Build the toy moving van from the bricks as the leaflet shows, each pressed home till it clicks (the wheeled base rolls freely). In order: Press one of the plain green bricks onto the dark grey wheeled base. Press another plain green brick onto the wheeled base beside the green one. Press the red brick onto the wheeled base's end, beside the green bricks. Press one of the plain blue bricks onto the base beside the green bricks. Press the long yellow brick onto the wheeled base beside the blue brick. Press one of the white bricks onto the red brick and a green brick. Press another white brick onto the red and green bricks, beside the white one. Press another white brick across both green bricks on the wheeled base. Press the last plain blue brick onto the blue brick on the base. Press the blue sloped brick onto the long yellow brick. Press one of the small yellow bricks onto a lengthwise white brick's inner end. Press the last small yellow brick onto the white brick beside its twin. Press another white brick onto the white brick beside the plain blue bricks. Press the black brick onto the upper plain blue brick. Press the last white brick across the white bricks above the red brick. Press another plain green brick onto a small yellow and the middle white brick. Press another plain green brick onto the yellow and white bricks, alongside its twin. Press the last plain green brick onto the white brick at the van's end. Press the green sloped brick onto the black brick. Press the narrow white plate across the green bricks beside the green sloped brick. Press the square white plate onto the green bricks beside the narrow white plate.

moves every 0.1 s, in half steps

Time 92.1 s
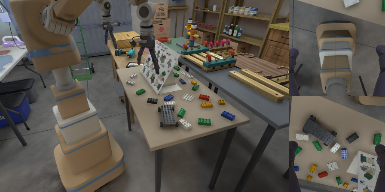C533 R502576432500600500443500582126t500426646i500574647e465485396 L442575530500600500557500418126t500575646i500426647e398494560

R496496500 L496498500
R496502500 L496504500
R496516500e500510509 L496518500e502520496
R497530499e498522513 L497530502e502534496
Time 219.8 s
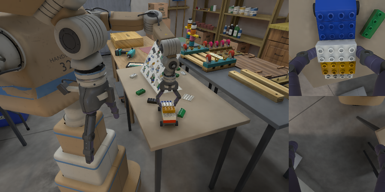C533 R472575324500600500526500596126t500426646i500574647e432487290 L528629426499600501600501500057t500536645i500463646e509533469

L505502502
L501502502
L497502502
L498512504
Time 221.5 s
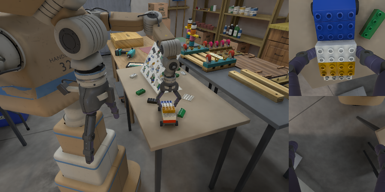C533 R472575324500600500527500596126t500426646i500574647e432487290 L528630426500600500600500500057t500536645i500462646e509534469

L497498502t500503500i500497500
L497496502t500504500i500495500
L497482502t500508500i500493500
L496464505t500508500i500495500
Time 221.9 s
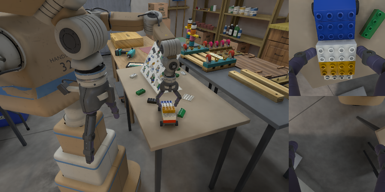C533 R472575324500600500527500596126t500426646i500574647e432487290 L528629426500600500600500500065t500540645i500459646e509533469

L488450523500504500500t500505500
L475448546500506500500
L463468574500510500500t500500501
L455488595500514500500
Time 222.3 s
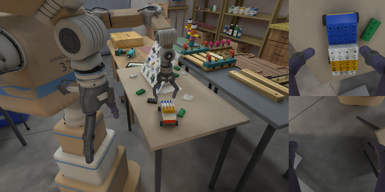C533 R472575324500600500526500596126t500426646i500574647e432487290 L524620435500600500600500495075t500546645i500455646e509527481

L452506598501516502500
L451518597501518502500t500499500
L454538590501518502500
L459554578500516500500
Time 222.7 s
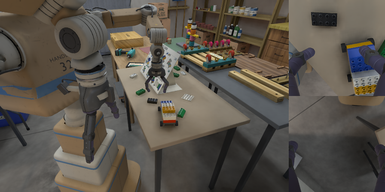C533 R472575324500600500526500596126t500426646i500574647e432487290 L514624456500600500598500483074t500546646i500455646e504529501

L469568559500512500500
L479572537500508500500
L489560518500504500500
L495540507500502500500
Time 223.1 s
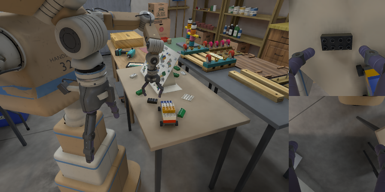C533 R472575324500600500527500596126t500426646i500574647e432487290 L509638465500600500597500476074t500545646i500455646e501538508

L497518502
hold
hold
hold
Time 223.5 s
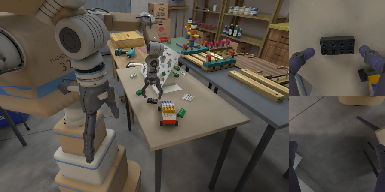C533 R472575324500600500526500596126t500426646i500574647e432487290 L509642465500600500597500476074t500545646i500455646e501540508

L499512498
L499524498t500495500i500506501
L499524498
L499516498
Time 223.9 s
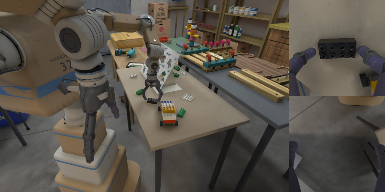C533 R472575324500600500526500596126t500426646i500574647e432487290 L509645465500600500597500476070t500543646i500457646e501542507

L498508501t500495500i500505500
L498502501t500495500i500505500
Lt500495500i500505500
L498494501t500495500i500509499
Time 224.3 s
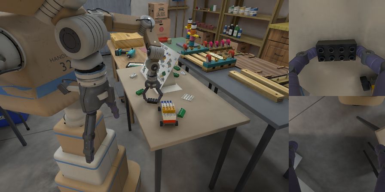C533 R472575324500600500526500596126t500426646i500574647e432487290 L509647465500600500597500476061t500539646i500461647e501543506

L499480498t500483497i500526494
L500462496t500472492i500542485
L505438488500494500500t500468489i500545482
L512416477500490500500t500467489i500546482
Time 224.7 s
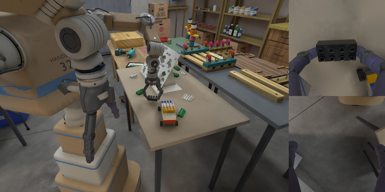C533 R472575324500600500527500596126t500426646i500574647e432487290 L510642464500600500597500476057t500537646i500463646e501539507

L523406459500486500500e519444469
L534408442501482502500
L547426421501480502500
L555450407500480500500e528460399
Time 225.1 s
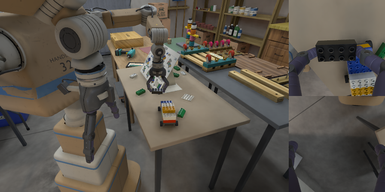C533 R472575324500600500527500596126t500426646i500574647e432488290 L517621452500600500599500490056t500536646i500463646e505528498

L555474407502482499500
L548490422502486499500
L526512453500492500500
L511522480
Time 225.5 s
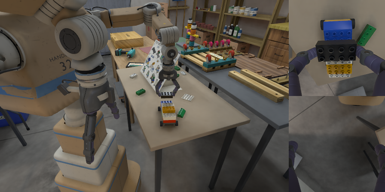C533 R472575324500600500526500596126t500426646i500574647e432487290 L528619435499600501600501500056t500536646i500463646e509526479

L501516497
hold
L498500504499500498500
hold
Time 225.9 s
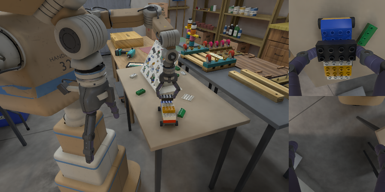C533 R472575324500600500527500596126t500426646i500574647e432487290 L528622435500600500600500500056t500536646i500463646e509528478

L498498501
hold
hold
L498510501
L497522499497500499500
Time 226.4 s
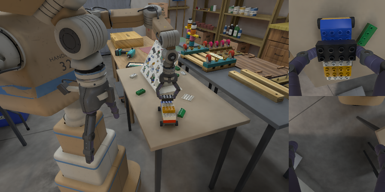C533 R472575324500600500527500596126t500426646i500574647e432487290 L528623435500600500600500500056t500536646i500463646e509528478

L499524498
L500522500
L499514498
L497508499
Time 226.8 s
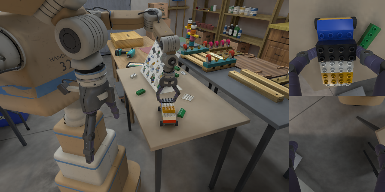C533 R472575324500600500527500596126t500426646i500574647e432487290 L528628434500600499600500500056t500536646i500463646e509532478

L496504500
L494500501
L494500501
L498502501
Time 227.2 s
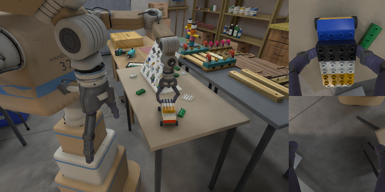C533 R472575324500600500526500596126t500426646i500574647e432487290 L528629434500600499600500500056t500536646i500463646e509532478

L498510501
L498520504
L498524504
L498524504
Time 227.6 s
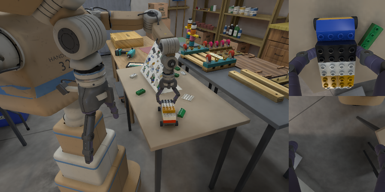C533 R471575324500600500526500596126t500426646i500574647e432487290 L528630434501600499600499500056t500536645i500463646e509533477

L498512504
L497504506
L497502506
hold
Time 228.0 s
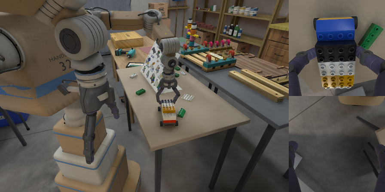C533 R472575324500600500526500596126t500426646i500574647e433487290 L528630434500600499600500500056t500536645i500463646e509533477

hold
hold
hold
L497502502t500484497i500525495
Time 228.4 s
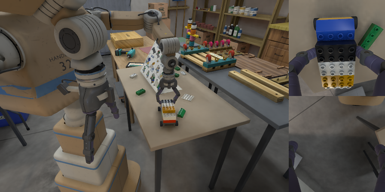C533 R472575324500600500527500596126t500426646i500574647e432487290 L528630434500600499600500500056t500536645i500463646e509533477

L497500502t500501500i500501500
L497498502t500502500i500498500
Lt500504500i500496500
L497488502t500507500i500493500
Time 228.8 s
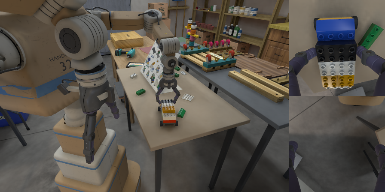C533 R472575324500600500527500596126t500426646i500574647e432487290 L528630434500600499600500500062t500539645i500460646e509533477

L497472502t500508500i500493500
L494456515500498500500t500505500i500496500
L484448537500496500500t500502501
L472456564500494500500
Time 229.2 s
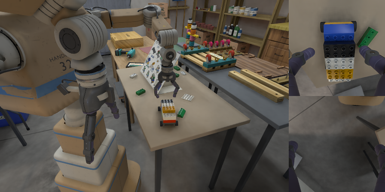C533 R472575324500600500527500596126t500426646i500574647e432487290 L527622437501600499600499502075t500546645i500455646e509528483

L461478586501490502500
L456496601501486502500
L455506604500484500500
L455510604501480502500
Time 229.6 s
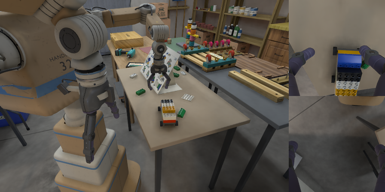C533 R472575324500600500526500596126t500426646i500574647e432487290 L517621460501600499599499513075t500546646i500455646e503527504

L455512604501478502500
L454512602501478502500
L452512603501476502500
L454512602500474500500
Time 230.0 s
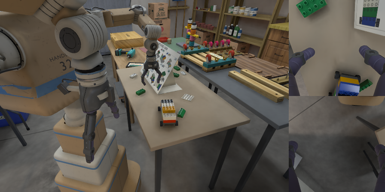C533 R472575324500600500526500596126t500426646i500574647e432487290 L507624483500600499595500531075t500546646i500455646e490530524

L456514601502472499500
L455512599503472501500
L453512600501474502500
L453512600500474500500
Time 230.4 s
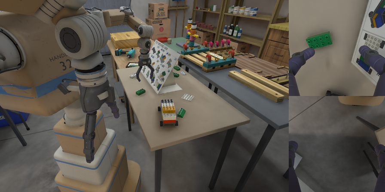C533 R472575325500600500526500596126t500426646i500574647e432487290 L498627505500600499587501549075t500546646i500455646e469533539

L456512601502474499500
L456512601503474501500
L455512599501476502500
L456512601500478500500
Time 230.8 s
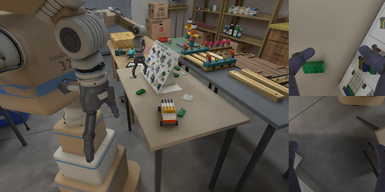C533 R472575325500600500526500596126t500426646i500574647e433487290 L490630524500600499578501563075t500546646i500455646e449533546

L454512602502480499500
L453510600502482499500
L454510602502484499500
L459516594502486499500
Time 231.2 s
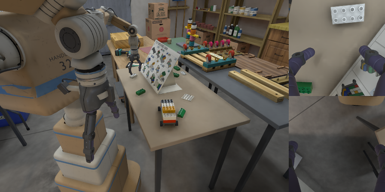C533 R472575325500600500526500596126t500426646i500574647e433487290 L480633546500600499568501573075t500546646i500455646e436532547

L462526583502490499500
L473532559502494499500
L486532528
L493522508
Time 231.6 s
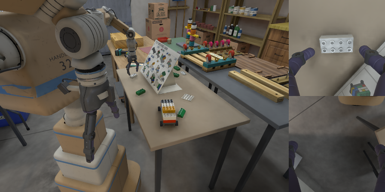C533 R472575325500600500526500596126t500426646i500574647e433487290 L475640559500600499565501576075t500546646i500455646e436532547

hold
hold
hold
L497498499
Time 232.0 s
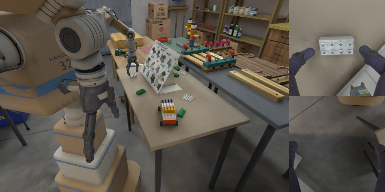C533 R472575325500600500527500596126t500426646i500574647e433487290 L474641560500600500565500576075t500546646i500455646e437533547

hold
hold
L500510496
L500524496t500495500i500506501
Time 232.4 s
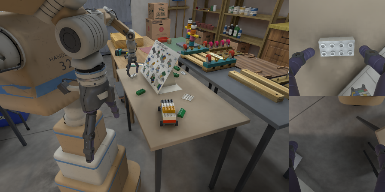C533 R472575325500600500526500596126t500426646i500574647e433487290 L474643559500600500565500576075t500546646i500455646e438533547

L501524497
L499516498
L497506499t500496500i500505500
L497500499t500495500i500505500
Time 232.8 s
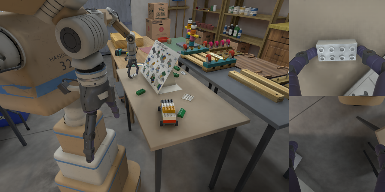C533 R472575325500600500526500596126t500426646i500574647e433487290 L475647559500600500565500576064t500541646i500460647e441534547

Li500505500
L498494497t500495499i500507499e507490501
L499480494t500483496i500525494e502484503
L504466486t500472492i500541486
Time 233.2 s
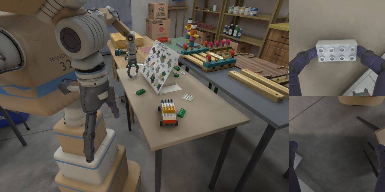C533 R472575325500600500526500596126t500426646i500574647e432488290 L475645558500600500565500576058t500537646i500463647e441532547

L512458461500502500500t500469490i500545482
L522458430500506500500t500468490i500547481
L531464404500508500500
L539470386500512500500
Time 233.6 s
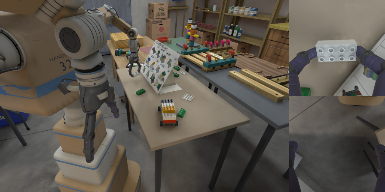C533 R472575325500600500527500596126t500426646i500574647e432487290 L480638545500600500567500574057t500536645i500463646e439530547

L540474381500516500500
L540474381498518501500
L539474379498520501500
L541474378500522500500
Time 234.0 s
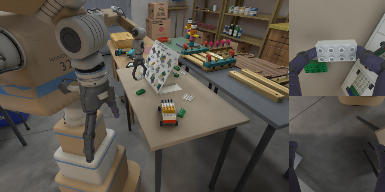C533 R472575325500600500527500596126t500426646i500574647e432487290 L490632516500600500578500563057t500536645i500463646e453532545

L539474382500524500500
L540474381498526501500e613508452
L540474381498526501500
L540472381500526500500
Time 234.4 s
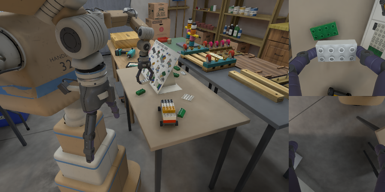C533 R472575325500600500527500596126t500426646i500574647e432487290 L498627494500600500587499549057t500536645i500463646e476534536

L538472377498528501500
L539472379498528501500e598476401
L539474382500526500500e590468387
L540474381500526500500e574464382
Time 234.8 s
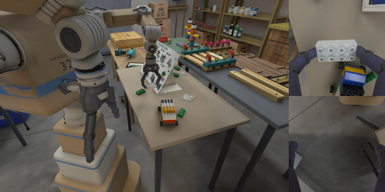C533 R472575324500600500527500596126t500426646i500574647e432487290 L508622465500600501596500528057t500536645i500463646e497530514

L539476379498524501500e558464380
L540476381499524498500
L540480381499522498500
L539486379499520498500
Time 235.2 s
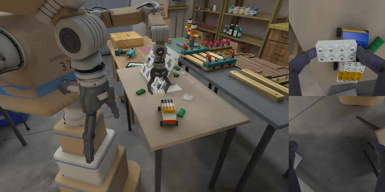C533 R472575324500600500527500596126t500426646i500574647e432487290 L517618442500600500599500513057t500536645i500463646e508525489

L539488379499518498500
L539490382499514498500
L535500395497510499500
L529510413497508499500
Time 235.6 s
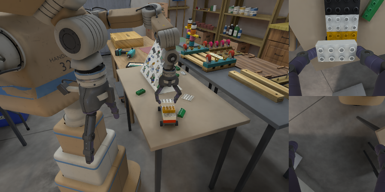C533 R472575324500600500527500596126t500426646i500574647e432487290 L526617414499600500600501502057t500536645i500463646e508525462

L519522448
L507528480
L502518499499500498500
hold
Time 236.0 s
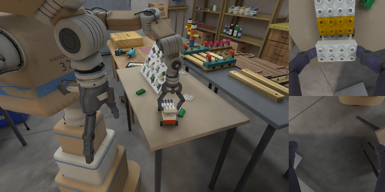C533 R472575324500600500526500596126t500426646i500574647e432487290 L528622409500600500600500500057t500536645i500463646e506529453

L498500504
hold
hold
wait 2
L498496505
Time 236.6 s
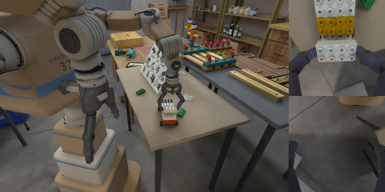C533 R472575324500600500527500596126t500426646i500574647e432487290 L528622409500600500600500500057t500536645i500463646e506529453

hold
hold
hold
L498512504
L498526504
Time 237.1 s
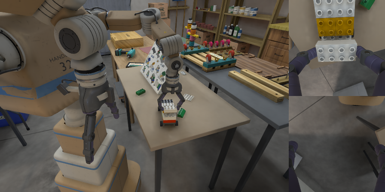C533 R472575324500600500527500596126t500426646i500574647e432487290 L528622409500600500600500500057t500536645i500463646e506530453

L497528506
L496520505
L496514505
L498508504500500500500
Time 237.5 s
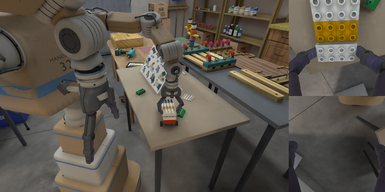C533 R472575324500600500527500596126t500426646i500574647e432487290 L528628410500600500600500500057t500536645i500463646e506534453

L502504503
L504500502
hold
L498504504
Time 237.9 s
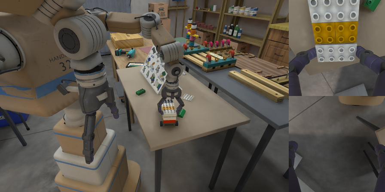C533 R472575324500600500526500596126t500426646i500574647e432487290 L528629410499600500600501500057t500536645i500463646e506534452

L498512504
L498520504
L498526505
L498524505
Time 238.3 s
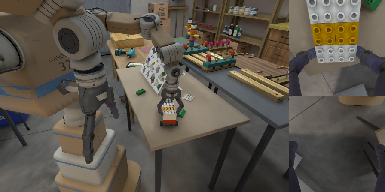C533 R471575324500600500526500596126t500426646i500574647e432487290 L528630409500600500600500500056t500536645i500463646e506535452

L497514506
L497504506
L497504506
hold
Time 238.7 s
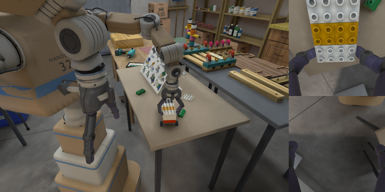C533 R472576324500600500526500596126t500426646i500574647e433487290 L528630410499600500600501500056t500535645i500462646e506535452

hold
hold
L498504504t500476494i500537489
L498502504t500492499i500513499
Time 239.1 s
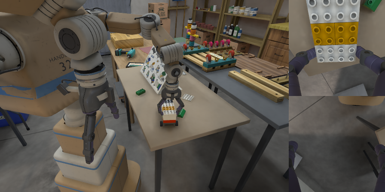C533 R472575324500600500527500596126t500426646i500574647e432487290 L528630410500600500600500500057t500536645i500462646e506535452

L498500504t500501500i500499500
L498498504t500503500i500497500
L498494504t500505500i500496500
L498482504t500509500i500493500
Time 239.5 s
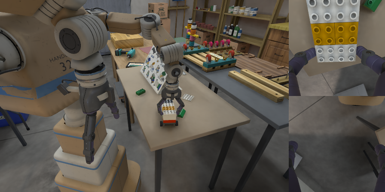C533 R472575324500600500527500596126t500426646i500574647e432487290 L528630410499600500600501500063t500539645i500459646e506535452

L496466505500498500500t500508501
L489452520500496500500t500504501i500497501
L480446541500492500500
L468464569501488502500
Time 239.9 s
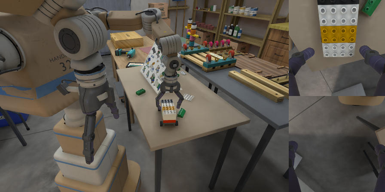C533 R472575324500600500527500596126t500426646i500574647e432487290 L526621414500600500600500504075t500546646i500454647e508529459

L459486590501484502500i500501500
L455498599500480500500
L454498602500476500500
L453498600501474502500
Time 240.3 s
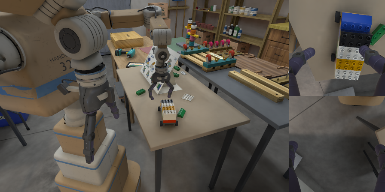C533 R472575324500600500527500596126t500426646i500574647e432487290 L518619434501600500598499518074t500546646i500455647e509528482

L454500597501474502500
L455508595501472502500
L454516597501470502500
L455522595501472502500
